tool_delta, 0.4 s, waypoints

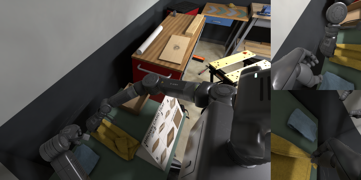R -292 829 358, -20 98 9, -70 -8 -71, 0, tips 17 42 126, 23 52 126, 8 49 127, -13 47 122, -28 49 110. L -316 676 248, 0 100 0, 28 0 -96, 35, tips 15 -22 125, 21 -72 125, 4 -72 125, -12 -73 122, -28 -75 109. Base. Camera 1689, -2 76 65, 100 2 0

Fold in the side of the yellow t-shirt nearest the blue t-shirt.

R500491510500500500500t501533485i495479491m497489495r500500500l500500500 L500500500500500500499t500500500i500500500m500500500r500500500l500500500 B500500500
